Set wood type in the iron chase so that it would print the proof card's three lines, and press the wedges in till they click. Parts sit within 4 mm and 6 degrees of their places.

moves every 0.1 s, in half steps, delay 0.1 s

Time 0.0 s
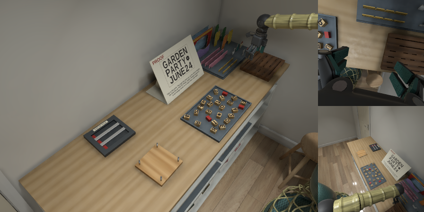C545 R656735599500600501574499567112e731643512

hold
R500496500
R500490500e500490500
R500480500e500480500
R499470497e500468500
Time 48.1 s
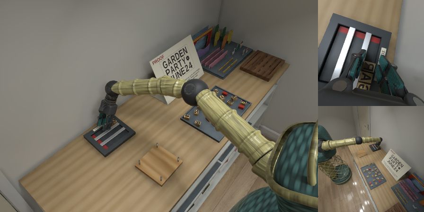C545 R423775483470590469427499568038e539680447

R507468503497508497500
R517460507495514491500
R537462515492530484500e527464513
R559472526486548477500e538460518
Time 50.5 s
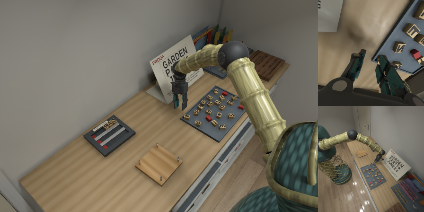C545 R536769519507595470583478449038e571639452

R605494512510570465500
R604492510511570463500
R602492509512572464500
R598492509514570465500
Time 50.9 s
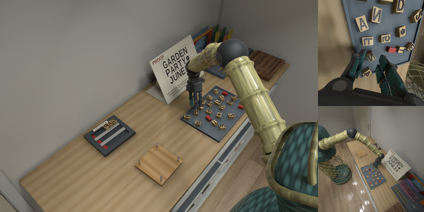C545 R557768521514594470543467416038e569635450

R596492508514570465500e479504494
R591492509516568466500
R585496508517564468500
R578500505516558470500
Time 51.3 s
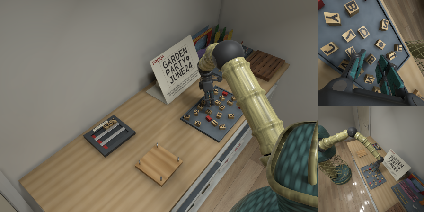C545 R578766523522593471486473405038e565636448

R567504505515552474500
R556510505513544477500
R545514505512536481500
R533514505510528485500
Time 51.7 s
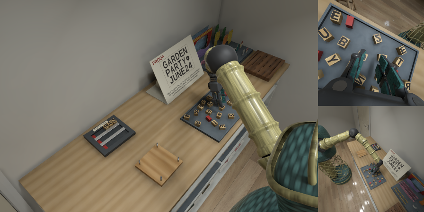C545 R593767524528592471445490417038e560641449

R523512501506518490500
R513510499505512493500
R509506499
R503502499501502498500
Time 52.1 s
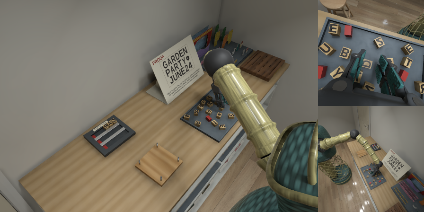C545 R599770525530591471432500427038e558645450

hold
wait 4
R499498497
hold
hold
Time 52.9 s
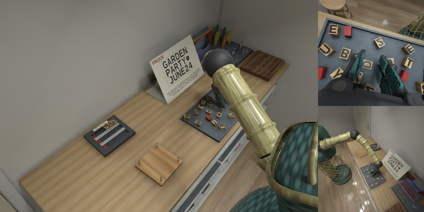C545 R599770525531591471431500427038e558646450

hold
R504502501
R509504504
R508506501
R503510499
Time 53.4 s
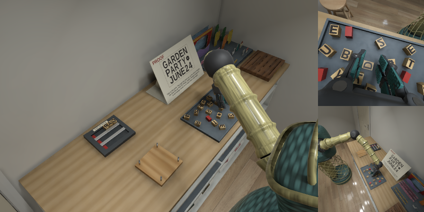C545 R600771525531591471431500427038e558647450

R498514499
R498518499
R501514498
R503508499501500498485
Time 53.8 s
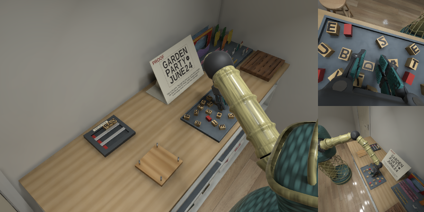C545 R600774526531591471432500427038e558649451

R500502500
hold
hold
hold
hold
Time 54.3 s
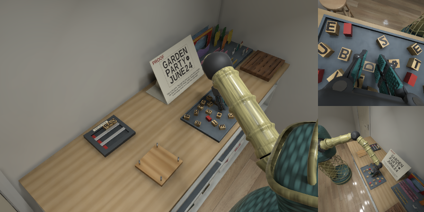C545 R600775526532590471432501427031e558650451

hold
R499488497
R499476497
R499460497
R496450499499498502500
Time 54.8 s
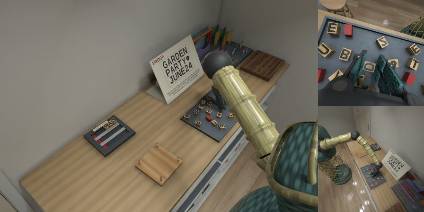C545 R600774526531591471432501427031e558648450

R484450496495488507500
R472460495492478510500
R449478492487462516500
R429494489481448525500e523470496
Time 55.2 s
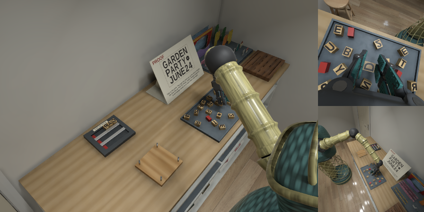C545 R597763525530591472438496421031e559640448

R415500487479438530500e530472499
R408502487480434533500
R406504488482432534500
R402506486482430534500
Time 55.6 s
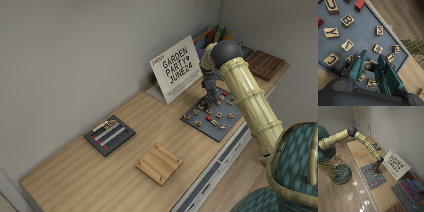C545 R580763523524592471481475405031e563635447

R400504486484430534500
R398504487486432535500
R396506486488432534500
R395506483488430534500
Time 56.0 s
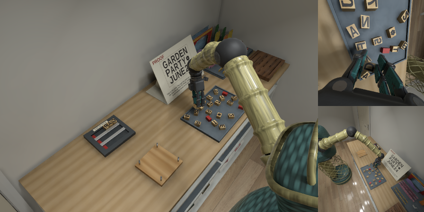C545 R558765520517594470538466414031e567633448

R391506482488430534500
R391504482490430535500
R389504481493430534500e510520513
R386502478495430535500
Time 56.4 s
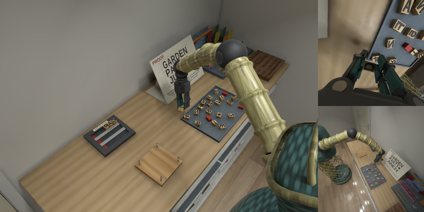C545 R535766517510595469583475451031e568637450

R386502473497430535500
R386500473497430535500
R386498471498430536500
R387498470499430534500
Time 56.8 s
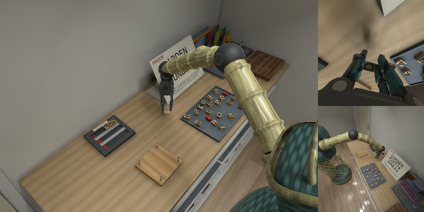C545 R510767512503595469600498502031e567642452

R386498467501430535500
R388498463503430536500
R389494464505430536500
R390494462505430535500
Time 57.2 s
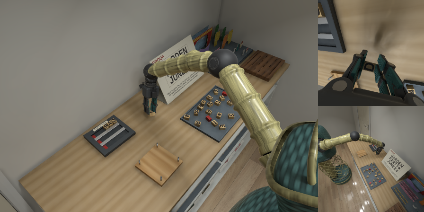C545 R485766505495595469582522553031e562649452

R392494458507430535500
R394494457510432534500
R398494459510432534500e472536495
R399494457510430534500e473540493
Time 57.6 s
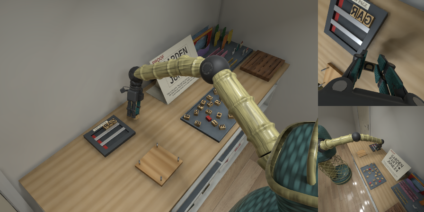C545 R464765498488594469543533584031e555655451

R403496457512430535500
R405494457514434536500
R413496458514438534500
R421500461516442530500
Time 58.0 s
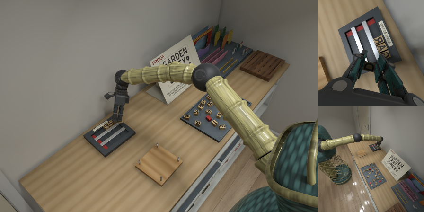C545 R443763489481593469486529595031e548664450

R431508468513448527500
R442514472513456522500
R455518478510466519500
R466516482509472515500
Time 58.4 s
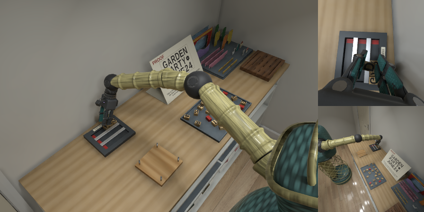C545 R425764481474592469440510580031e540671447

R475512488506480511500
R484510491504488506500
R493508497503494503500
R496502499501498503500
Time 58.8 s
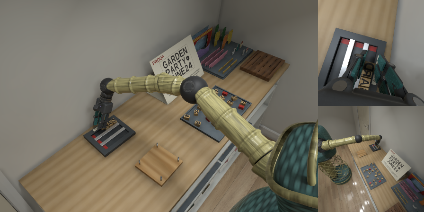C545 R419767478472591469428501570031e537675445

hold
hold
hold
R501504498500498500500
R501510498499498502500
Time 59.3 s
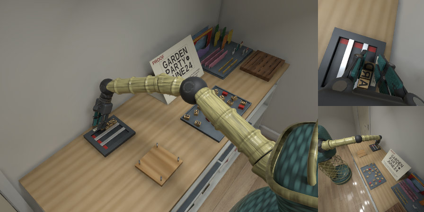C545 R418768478471591470427500569031e537676445

R499518497
R500524500
R501524498
R501520498
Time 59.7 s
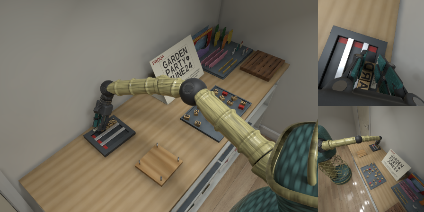C545 R418770478470590469427499568031e537678445

R501514498502500501500
R500508500502500501510
R500504500500500500507
hold
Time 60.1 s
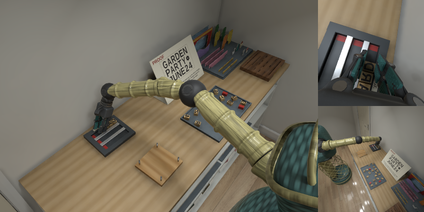C545 R418775478470590469427499568031e536680445

hold
hold
hold
R500490500
R503482499
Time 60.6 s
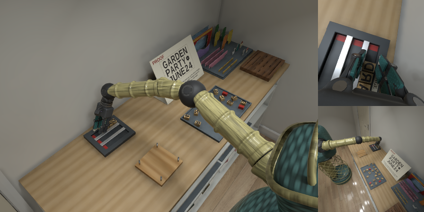C545 R418775478470590469427499568038e536681445

R512468498500498500500
R528460500500494500500
R559460502503490499500e563450532
R590470502503488499500
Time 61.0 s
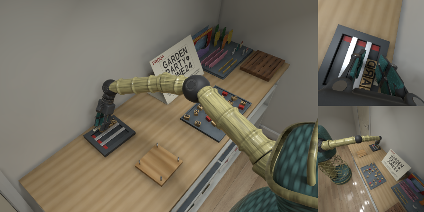C545 R423768478471591469425499566038e540675447

R614482505503484499500
R628492504501480498500
R632498504501480498500
R634500505501480496500
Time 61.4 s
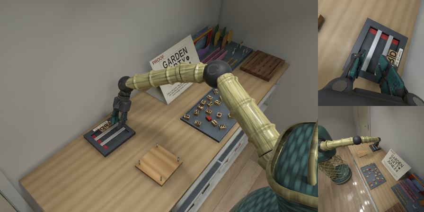C545 R444765478475591468418498558038e561663456

R634498505501480496500
R634498505499480497500
R634500505499478497500
R635502507500478496500e606490515
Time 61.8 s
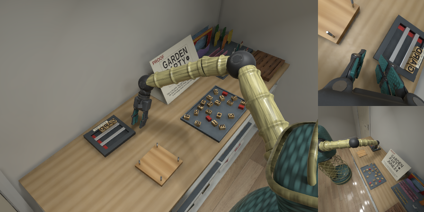C545 R477765479481592466410498544038e584656461

R633500506500480496500
R633500506499480497500
R634500505499480497500
R636500505499480497500
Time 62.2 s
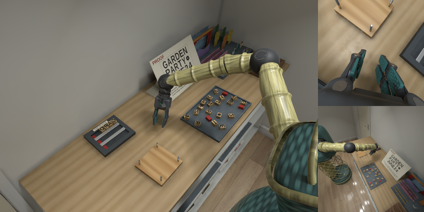C545 R506765481487592464405498530038e608653463

R636500505499480497500e611506493
R635500507499480497500e610512488
R635500507499478497500e607516485
R635500507497478497500
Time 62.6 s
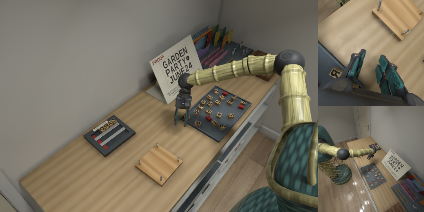C545 R535765482493592462401499516038e633654461

R633500506497480497500
R631500506497480497500
R625502505497482497500
R618504507497484497500
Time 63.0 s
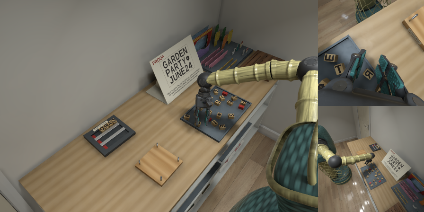C545 R563765483499592460400499502038e657658456

R604508505496484499500
R588512505496486499500e567542473
R571516505499488497500
R555516503499492497500
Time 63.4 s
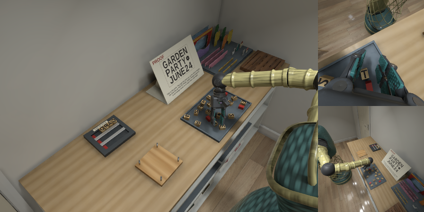C545 R584767484502591459400499491038e675667449

R539514501499494497500
R525510502499496497500
R513504501
hold
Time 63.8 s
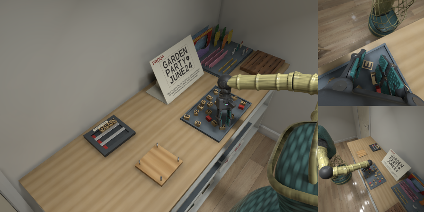C545 R591770485505591458401499488038e681672446

hold
hold
R499498497
hold
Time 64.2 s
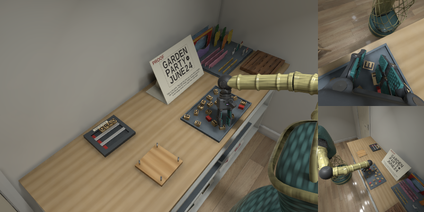C545 R592770485505591458401500487038e681672446

hold
R499510497500498500500
R499522497500496500500
R498526499
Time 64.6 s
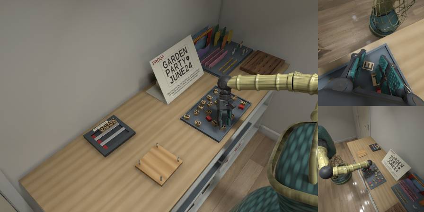C545 R592771484505591458401500487038e681672446

R500522500
R502514501
R503508499500500500485
hold
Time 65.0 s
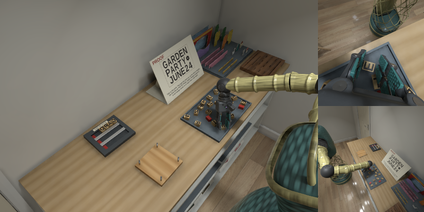C545 R592776485506591458401500486038e678671447

R499500497
hold
hold
R498490499
R498478499
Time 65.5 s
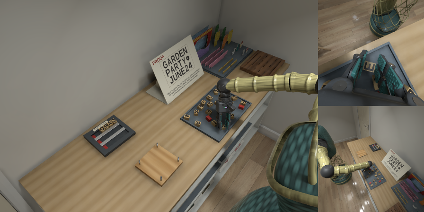C545 R592776485506591458401500486031e678671448

R498460499
R494448498
R478452495500504500500
R455462495501506498500
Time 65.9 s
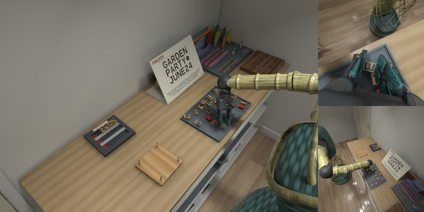C545 R592769485506591458401500486031e681671446

R421476494503510499500e445456525
R390488490504516500500e419456536
R372496485504518500500
R363498486504520501500
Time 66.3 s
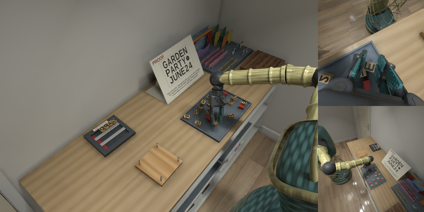C545 R580764484504591459400501492031e669662451

R361496487504520501500
R362498485503520503500
R363500488503520503500e398488523
R366500491503522503500e399494520
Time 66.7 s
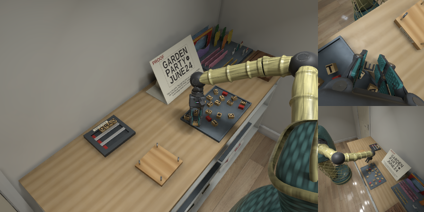C545 R551763481500592461400502506031e644653459

R367500494501522503500e394494516
R367502492501520503500e394496511
R364502490501520503500
R363498488501520503500
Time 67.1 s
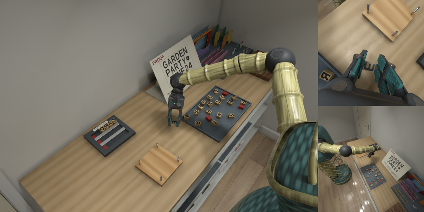C545 R518764479493592462402501522031e620652462

R364496488501522503500
R366498491501522503500
R366500491501520503500
R364500490501520503500e396518486
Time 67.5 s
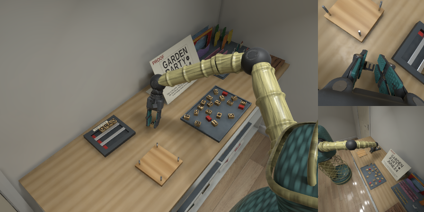C545 R492763477488592463406501535031e596652462

R364498490501522503500e395524483
R366498491501522503500e397524478
R367500492501520503500
R369500493499520502500
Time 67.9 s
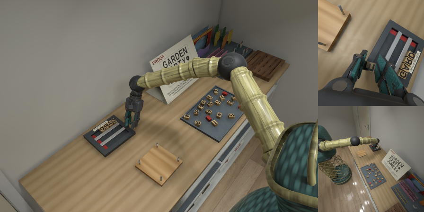C545 R459763475481592466413501550031e572657459

R376500493499520504500
R385502492500518504500
R399508494501516503500
R413512497499514502500
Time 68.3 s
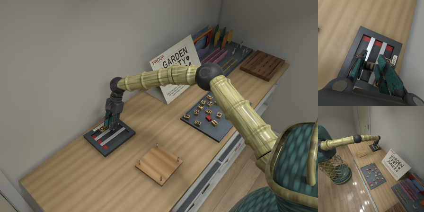C545 R433764474476591467421501561031e550665451

R430516498499510502500
R447514498501508503500
R463512500501506503500
R476508501501506503500
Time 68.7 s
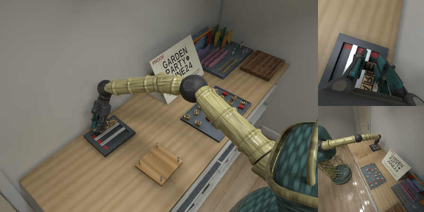C545 R417767472473591469426501567031e536674444

R487506499
R495502502
hold
hold
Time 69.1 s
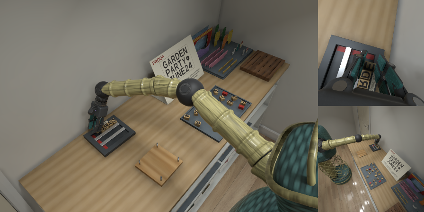C545 R413768473471591470427500569031e533676442

hold
R503504499500498500500
R504510500499496502500
R504518501
R502522501
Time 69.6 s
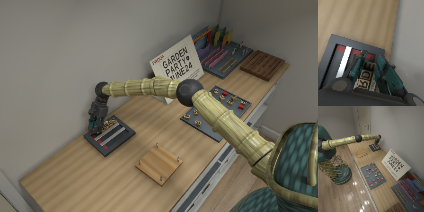C545 R413769473471591469426500568031e533677443

R500524500
R498520499
R500512500
R500516500500500500510
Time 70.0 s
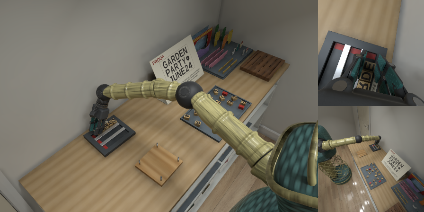C545 R414773473471590469426500567031e533680442

R498510499500500500507
hold
hold
hold
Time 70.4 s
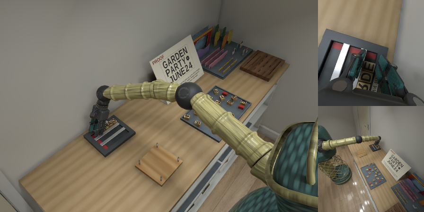C545 R414775473471590469426500568039e533681442

hold
hold
hold
R500492500
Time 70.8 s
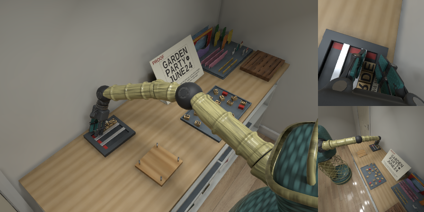C545 R414775473471590469426499568038e533681442

R502482501
R511468504501504498500
R527460509501508496500
R555460520502516494500e556440531
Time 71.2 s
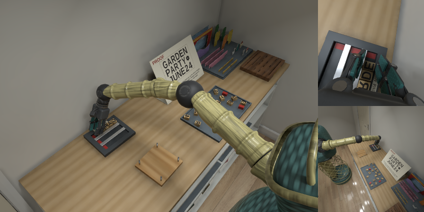C545 R414773473471591469426500568038e534678443

R582470531501526492497
R606482543502532490497
R615492546502536490500
R619498546502538490500
